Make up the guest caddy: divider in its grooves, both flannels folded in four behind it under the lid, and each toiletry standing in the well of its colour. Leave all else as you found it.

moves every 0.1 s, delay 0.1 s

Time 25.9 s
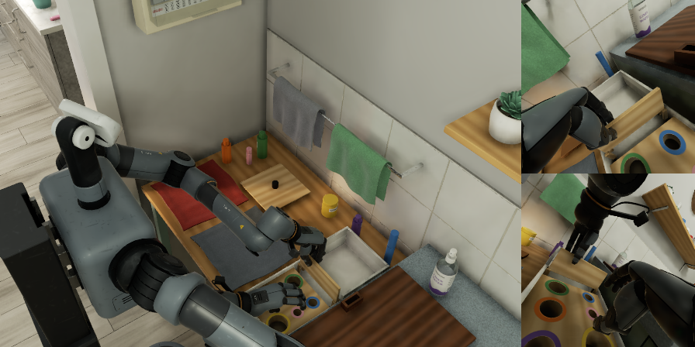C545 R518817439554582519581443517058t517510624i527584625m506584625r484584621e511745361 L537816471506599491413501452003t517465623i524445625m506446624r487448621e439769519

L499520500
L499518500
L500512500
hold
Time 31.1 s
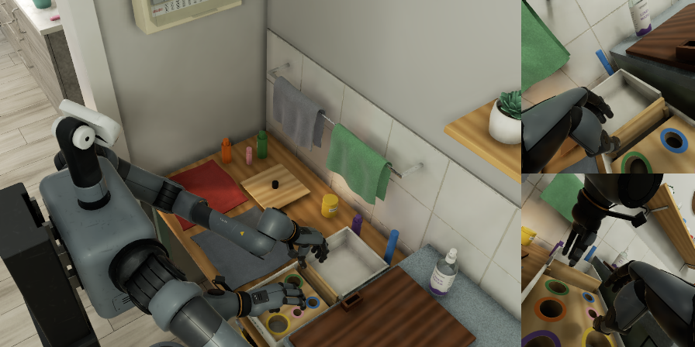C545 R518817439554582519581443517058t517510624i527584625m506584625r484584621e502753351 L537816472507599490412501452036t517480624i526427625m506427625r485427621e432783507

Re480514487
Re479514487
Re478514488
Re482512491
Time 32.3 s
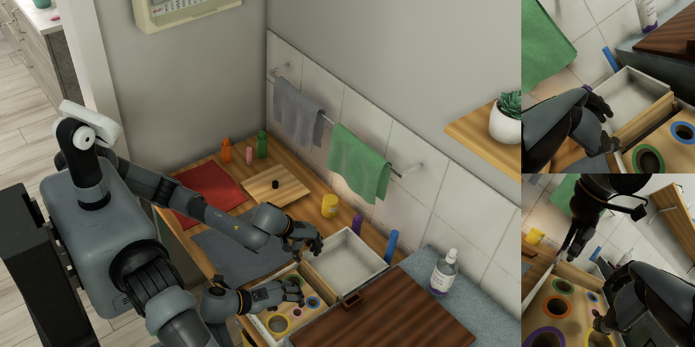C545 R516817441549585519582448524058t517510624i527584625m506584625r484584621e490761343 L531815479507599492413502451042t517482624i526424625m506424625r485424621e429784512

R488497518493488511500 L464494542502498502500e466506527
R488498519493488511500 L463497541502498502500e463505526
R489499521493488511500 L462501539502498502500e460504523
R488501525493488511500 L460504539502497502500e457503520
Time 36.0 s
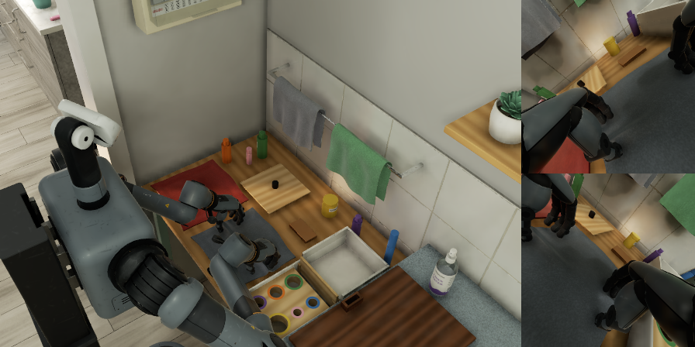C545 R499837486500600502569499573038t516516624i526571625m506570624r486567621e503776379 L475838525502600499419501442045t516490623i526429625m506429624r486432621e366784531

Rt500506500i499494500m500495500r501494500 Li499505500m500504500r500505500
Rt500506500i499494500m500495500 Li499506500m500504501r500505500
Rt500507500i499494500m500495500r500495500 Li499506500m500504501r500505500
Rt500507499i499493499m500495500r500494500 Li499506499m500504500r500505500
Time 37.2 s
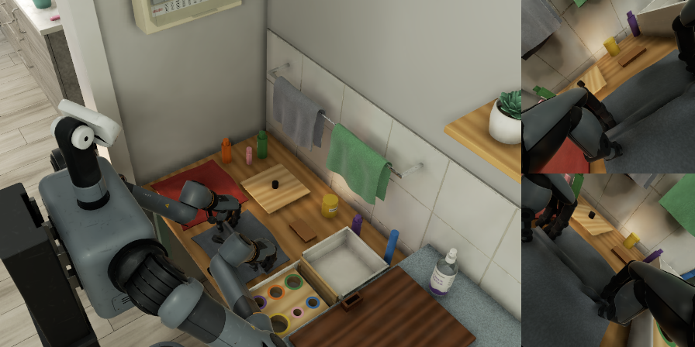C545 R499836486500600502569498573009t516529624i524555626m506553625r487548621e503776379 L475838525502600499419501442026t516490623i524449625m506445624r487452621e366784531

Rt501510498i499493498m500497499 Lm500504500
Rt502522494i499489496m500495497 Lm500504500
Rt503532489i499484493m500492495 Lm500504501
Rt504533488i499482492m500491495 Lt501485499i500503499m500499500
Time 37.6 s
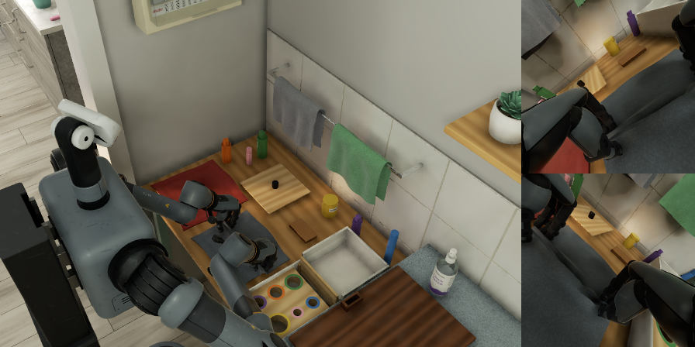C545 R499836486500600502569498573006t516529624i524552625m506551625r487548621e503776379 L475838525502600499419501442022t516490623i524452624m506451624r487453621e366784531

Lt502474497i499509496m500502498
Lt503465493i499513494m500505497
Rm500490495 Lt503470492i499512494m500507497
Lm500506498
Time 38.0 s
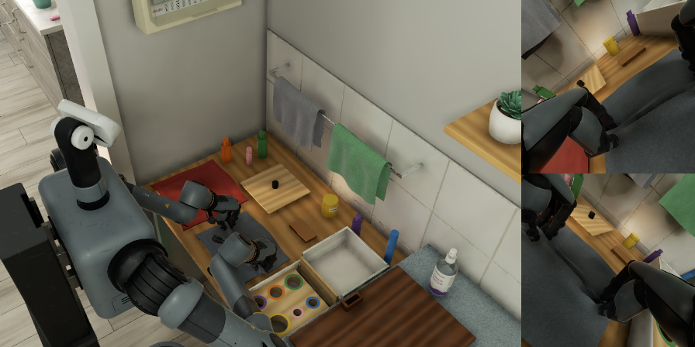C545 R499836486500600502569498573005t516531624i524552625m506551625r487548621e503776379 L475838524501600499419500442005t516475623i523455623m506453623r487453621e366784531

R500503499499500501500 L499503501500500501500t503474492m500507498
R500495498497500503500e506494501 L498494501498500503500t503473492
R498483497496500506500t504531488e510489502 L497482500496499506500m500507497
R496468497494501509500e513484503 L496466498495499509500t503473492e510490514
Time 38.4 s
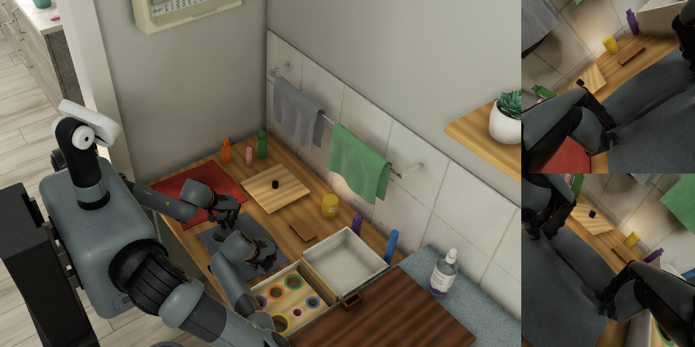C545 R498835486497600500569502573004t516532624i524552625m506552626r487548621e504775379 L474836524498600496419496441004t516474623i523454623m506454624r487453621e366783532

R492458494492500511500e515480505 L492456495493500511500t503473491e513487517
R486454491491500512500e514480505 L486452492492501512500e512487515
R482455489491500512500e512482505 L482453489491501513500e512491512
R481457488491499512500t504531488 L481456488492500512500e513493509
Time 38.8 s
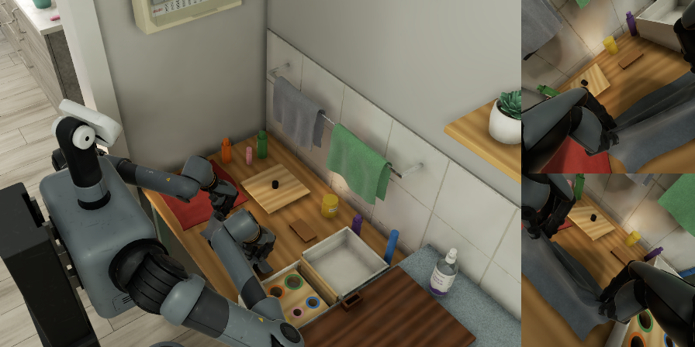C545 R493817482480598490567521571004t516531624i524551625m506552626r487548621e509767381 L469818521483598486421478443003t516474623i523454623m506454624r487453621e370779538

R482462488492499511500 L481460487493500511500t503472491
R486472490494500508500i499482492 L485470490495500509500
R490481493496500505500 L489481494496500506500
R495490497m500490495 L494490497498500504500
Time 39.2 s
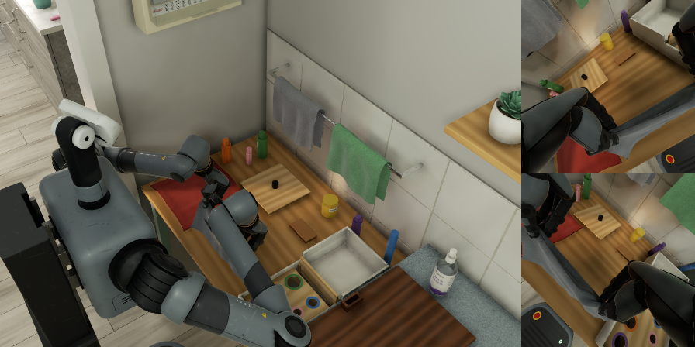C545 R486803477468593480563537568003t516531625i524551625m506551625r487547621e513762382 L462803516470593477425462445003t516474624i523454623m506454624r487453621e375777540

R498496499499500501500 L498496499
hold
hold
hold
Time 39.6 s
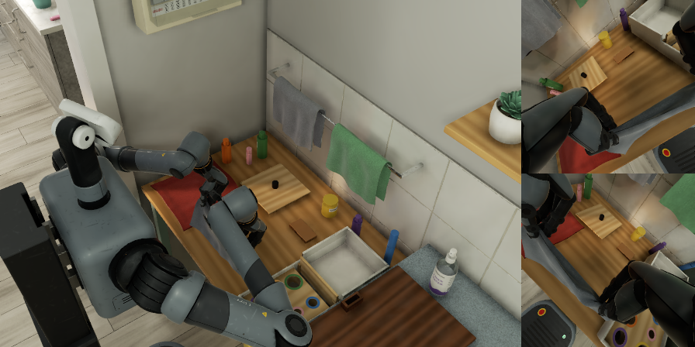C545 R485801477466592479563538568003t516531625i524551625m506551625r487547621e513761383 L461801516468592476426460446003t516474624i523454623m506454624r487453621e376777541

R500500500
hold
hold
R505512503501500499500 L505512504501500498500
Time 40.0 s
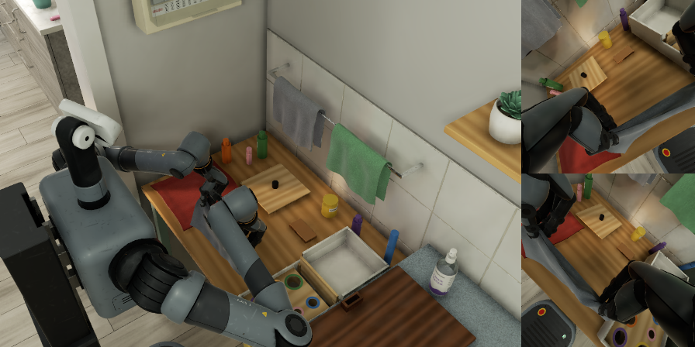C545 R485801477466592479563538568003t516531625i524551625m506551625r487547621e513761383 L461801516468592476426460446003t516474624i523454623m506454624r487453621e376777541

R511524507502500497500 L512523508502500497500
R520527512503499495500 L520527514503500495500
R528526517505500493500 L528527519505501493500
R532526520506500492500 L532526521506500492500
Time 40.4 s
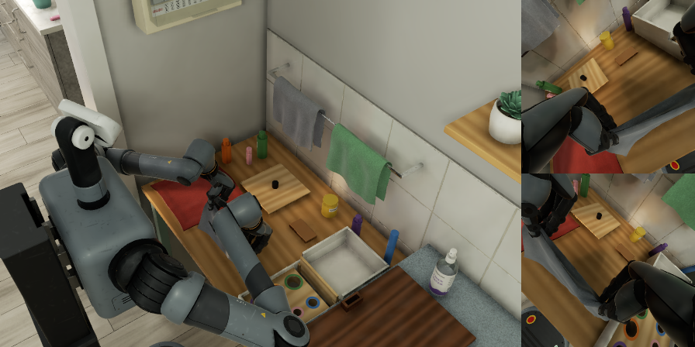C545 R491810481472594482564533569003t516531625i524551625m506551625r487547621e512763383 L467810520473594479424466445003t516474624i523454623m506454624r487453621e376778540

R531526519506500492500 L532525520506500491500
R529527518505500492500 L529527519505500491500
R526527516505500492500 L525529517505500492500
R523527514505500493500 L521529515505500493500
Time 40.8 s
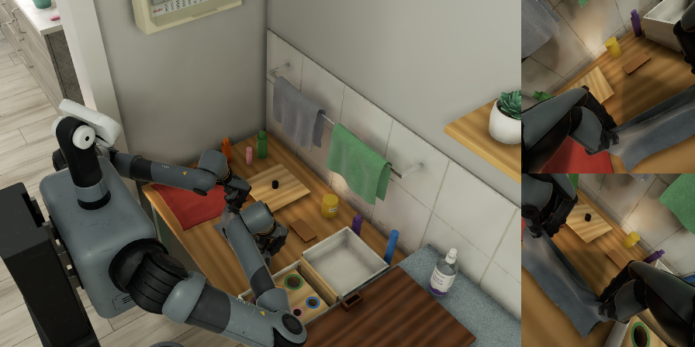C545 R505821490482598489567520571003t516532624i524551625m506552626r487547621e511767386 L481822529484598487421479443003t516473624i523454623m506454624r487453621e380780539

R520526511505500494500e496507505 L518527512504500494500
R516522509504500495500 L514523510503500495500
R512517507503500496500 L510519507502500496500t503474492r500499500
R506510504t503522492i499490495m500496496r500506501 L505511504t502480494i500505497m500500498r499494500
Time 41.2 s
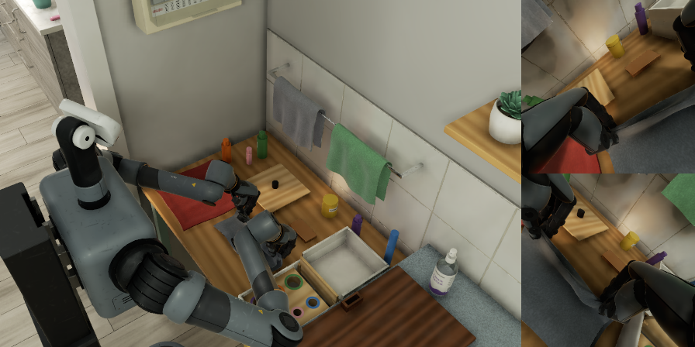C545 R513832495490599495568511572003t516532624i524552625m506552626r487547621e509770389 L488833534491599492419488442003t516473624i523453624m506453624r487453621e382782537

Rt501505497i501507500m500509498r499511501 L502504502501500499500t501493498i501489501m500485501r498483502
Rt501493499i502516499m500513499r498519500 Lt500503500i502481501m500481501r498482500
Rt500490500i502516500m500515499r499514500 Lt500506500i502480500m500486499r499488499
Rt500489501i501514499m500511500 Lt500508501i501484500m500488499r499492499
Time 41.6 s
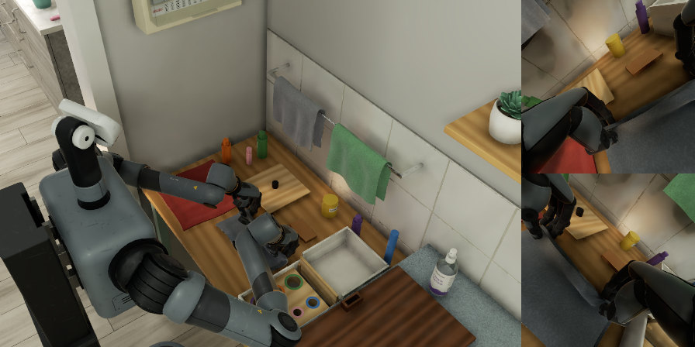C545 R514833495491599496568509572016t517530623i525563625m506563625r486562621e508771389 L489835534492599493419490442017t517472623i525439625m506437625r486436622e383783536

R500500500t500495501i500505500m500505500r499506500 Lt500503501i501494500m500494500
Rt500499500 Lt500501500
R500498500i500498500 L499498500t500499500
R499486499 L498487499i500501500r500499500
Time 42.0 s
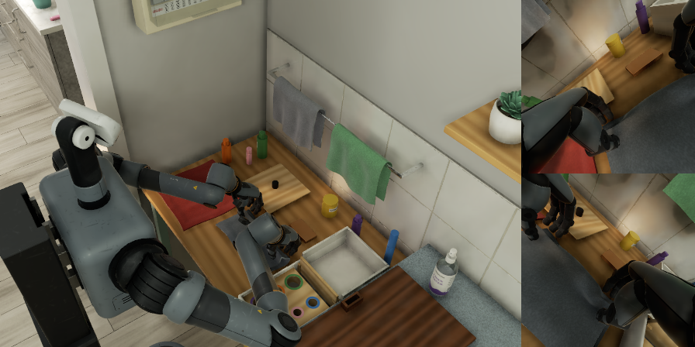C545 R514833495491599496568509572031t517523624i526571625m506570625r485570621e508771389 L489835534493599493419490442031t517477624i526429625m506429625r485431621e383783536

R497473499500498500500t500498500i500501500m500502500r500502500 L495476500500499500500
R494471502501491499500t500493500i501507500m500507500r499507500 L484477509500494500500e487492507
R491475506501485499500 L472483520500489499500e475491506
R491480509501482500500 L465489527499485499500e468491503
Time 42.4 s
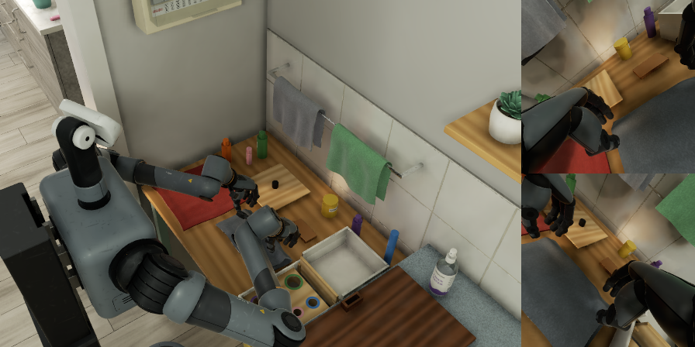C545 R512823496492600496562508578039t517520624i526575625m506575625r485575621e510768388 L484827537493600493423490437030t517476624i526430625m506429625r485430621e380781538

R491483509501482500500i500501500r500501500 L462493530499484499500
R492485508501482500500 L461493532500483500500
R492487508502481500500 L461492531500484500500
R491490508502481500500 L462490531500485499500
